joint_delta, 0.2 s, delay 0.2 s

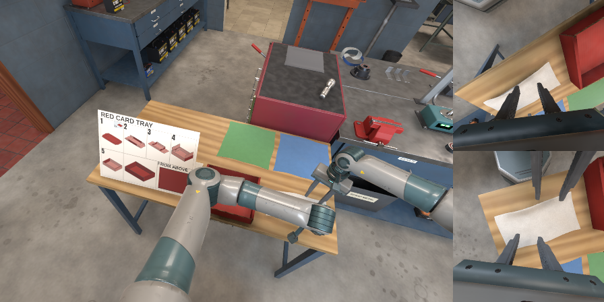R joints 90 23 -107 77 -81 74 -106, 683 -124 877, -7 4 -100, 37 93 1, 48. L joints 68 10 -86 107 45 -99 71, 581 -44 870, 41 3 -91, 31 93 18, 48. Torso joints 726. Base. Camera 181 174 1650, 62 12 -78, 29 -95 8

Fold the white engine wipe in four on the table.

R462384522281557600215504 L469463549429496499614504 B500500500
